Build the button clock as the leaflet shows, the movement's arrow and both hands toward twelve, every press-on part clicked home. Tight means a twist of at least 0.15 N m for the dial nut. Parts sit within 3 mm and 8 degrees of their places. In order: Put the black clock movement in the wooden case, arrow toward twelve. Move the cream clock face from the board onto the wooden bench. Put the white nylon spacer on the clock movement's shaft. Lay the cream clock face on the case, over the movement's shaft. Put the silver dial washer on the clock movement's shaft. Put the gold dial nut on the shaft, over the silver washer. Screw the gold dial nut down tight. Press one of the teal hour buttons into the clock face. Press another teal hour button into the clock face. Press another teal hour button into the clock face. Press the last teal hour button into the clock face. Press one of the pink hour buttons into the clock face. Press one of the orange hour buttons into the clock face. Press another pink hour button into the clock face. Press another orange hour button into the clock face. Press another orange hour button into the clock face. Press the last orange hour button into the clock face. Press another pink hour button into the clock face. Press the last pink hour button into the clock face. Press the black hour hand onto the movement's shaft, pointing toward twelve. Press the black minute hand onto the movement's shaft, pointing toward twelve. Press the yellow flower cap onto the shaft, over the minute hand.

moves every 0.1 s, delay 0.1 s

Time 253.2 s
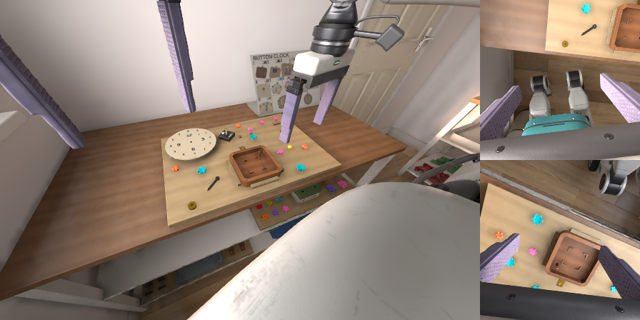C544 R544561340500600500419500441128e608498301 L469531299500600500580500559128e435477233

hold
L500496498
L499490496
L499480492
L499469487
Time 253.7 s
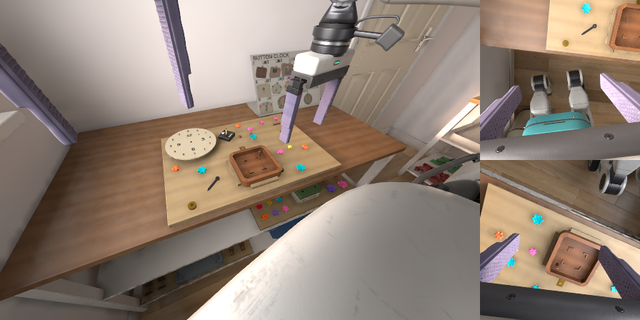C544 R544561340500600500419500441128e608498300 L469528298500600500580500559128e435476233

L498462484
L498461484e510491490
L498469487
L499479491
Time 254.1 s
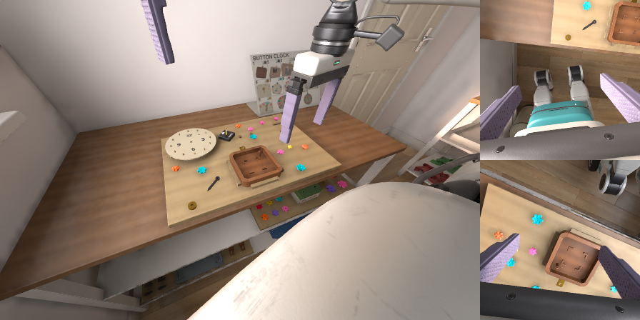C544 R544561340500600500419500441128e608498301 L468511291500600500580499559128e438473229

L499489496
hold
L500500500
hold
L500500500
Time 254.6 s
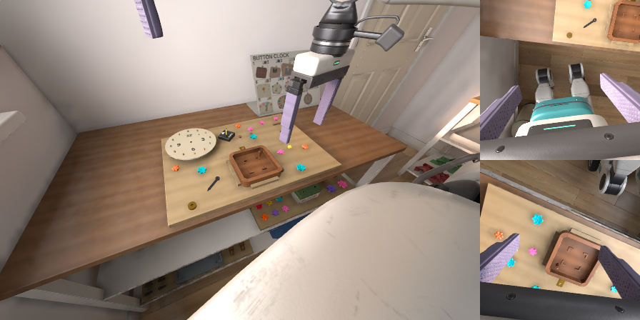C544 R544562340500600500419500441128e608498301 L468507289500600500581500559128e440472228

R500498500 L500498500
R500492500e500492500 L500492500e501491500
R500483500e500483500 L500484500e500482499
R500477500e500478500 L500477500e501479500
R500474500e499477499 L500473500e503480502
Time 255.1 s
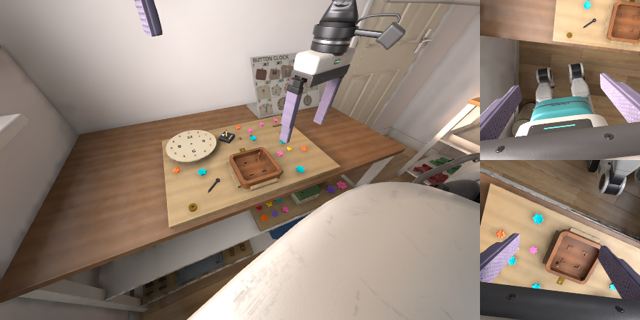C545 R540560339500600500422500438128e606498302 L466506286500600500578500562128e441471223

R500477500e499478499 L500477500e502480501
R500480500e500480500 L500481500e500480500
R500481500e500481500 L500480500e499480500
R500480500e500480500 L500480500e500480500
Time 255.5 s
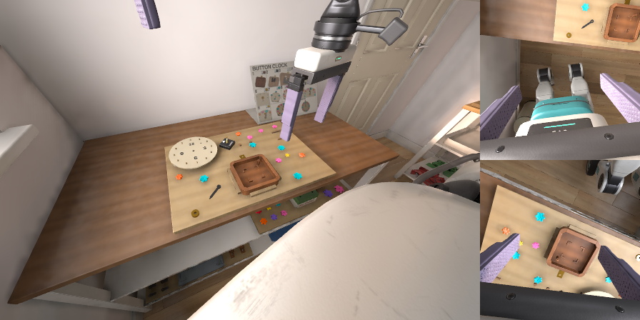C544 R541558339500600500420500440128e605496300 L465504288500600500580500560128e439470227

R500481500e500481500 L500481500e500480499
R500484501e500482501 L500484500e498480499
R500490500e501486502 L500490500e496483498
R500497500
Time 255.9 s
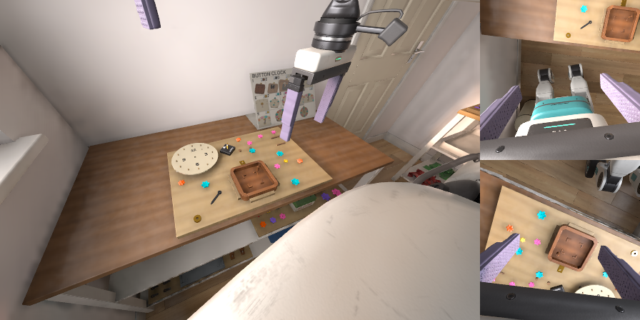C545 R541558339500600500420500440128e606495300 L466503288500600500580500560128e439469226

hold
hold
hold
hold
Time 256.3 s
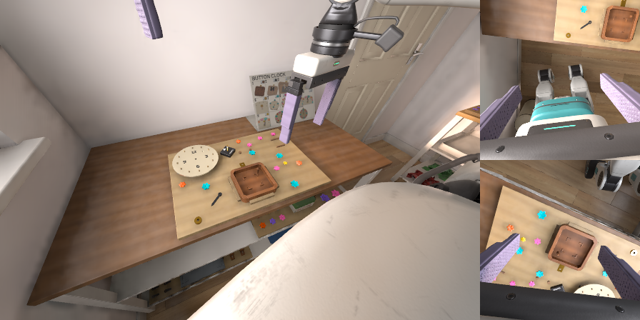C544 R539564337500600500420500440128e604501299 L464510286500600500580500560128e437475224

B504500501
B515500505
B531500510
B542501514
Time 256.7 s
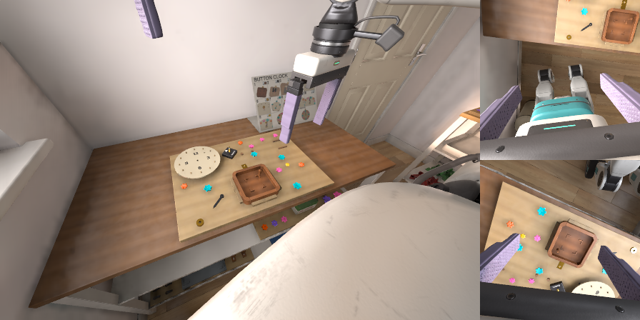C544 R541559340500600500420500439128e606496301 L466504289500600500579500561128e440470226

B545501515
B537500513
B522500508
hold
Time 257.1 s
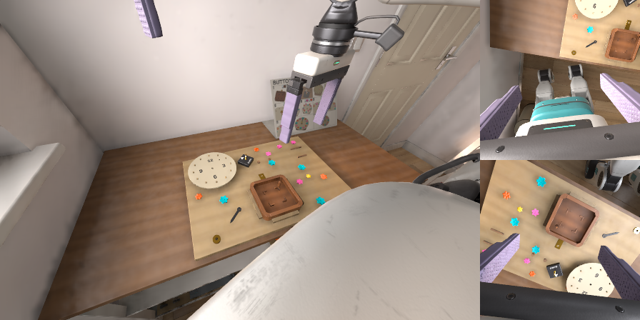C544 R539561339500600500421500439128e605498300 L464507288500600500579500561128e439471224

hold
hold
hold
hold
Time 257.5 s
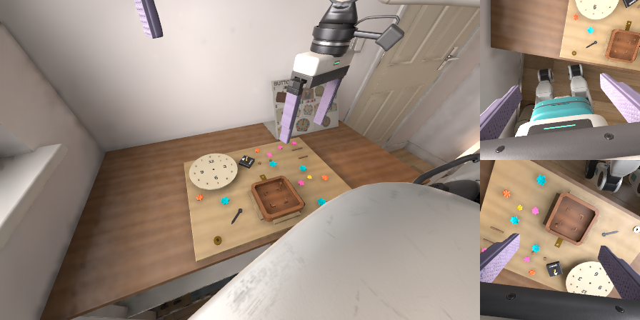C543 R540561338500600500420500439128e605498301 L465506287500600500579500561128e438472225

hold
hold
hold
R499501503501500501500
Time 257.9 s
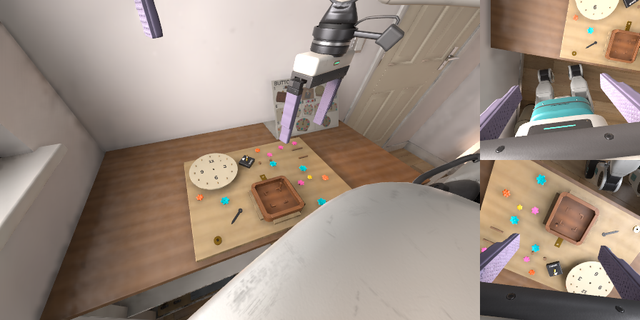C543 R540561338500600500420500439128e605498300 L465506287500600500579500561128e438471224

R498503507502500502500
R497505511503500502500
R495507516505500503500
R493509521506500505500
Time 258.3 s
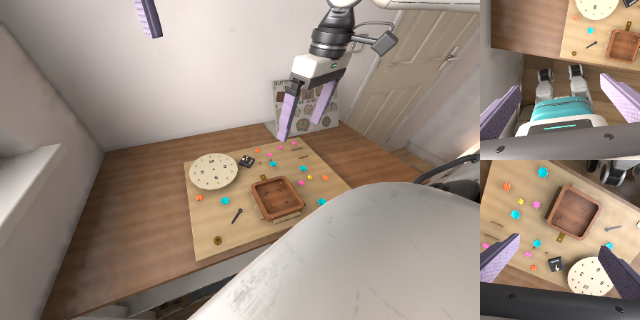C543 R539563342497600504420500439128e605499301 L465506287500600500579500561128e438471224

R492510526507500507500
R491511531509499507500
R490512534511499508500
R489513537512498508500
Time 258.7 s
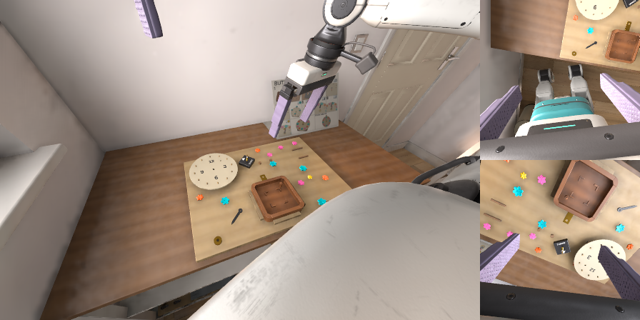C543 R535568354487598515421499439128e607505303 L465506287500600500579500561128e438471224

R487513539514497508500
R486512541516496508500
R485510541517493507500
R484509541519491506500
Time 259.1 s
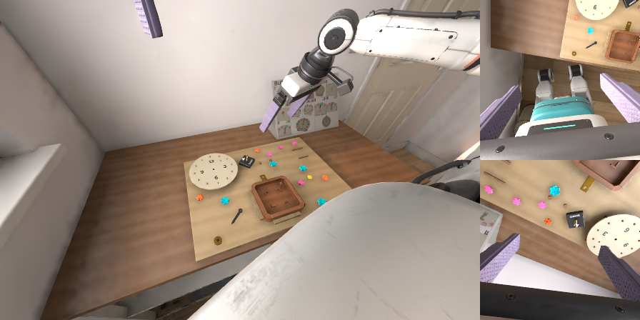C543 R529573372474590534425503434128e609515307 L465506287500600500579500561128e438471224

R483507540521489504500
R482503537524486501500
R481500532526483498500e502525504
R479495527528480494500e501524504
